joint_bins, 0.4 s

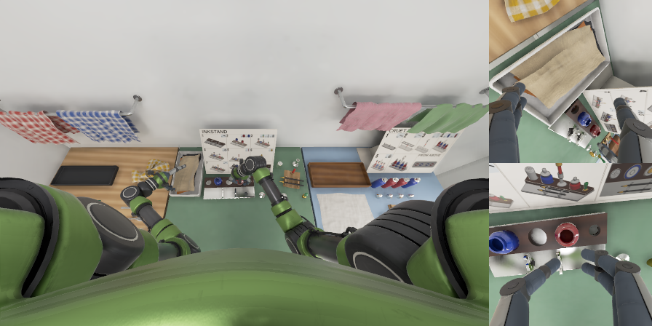R joints -27 0 93 37 -75 113, 421 25 96, 1 0 -100, 1 -100 0, 30, tips 0 -24 145, 12 24 146, -12 24 146. L joints 51 -7 93 74 -87 83, 435 369 127, 47 -32 -83, 64 -53 56, 126, tips 0 75 145, 12 -74 147, -12 -74 147. Torso joints 773. Base. Head 0 63. Camera 96 2 959, 46 0 -89, 0 -100 0

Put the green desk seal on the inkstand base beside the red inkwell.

171 107 150 136 100 94 66 128 127 128 128 129 129 128 129 129 128 128 128 128 128 128 255 128 128 128 128 128 128 128 128 128 128 128 128 128 128 128
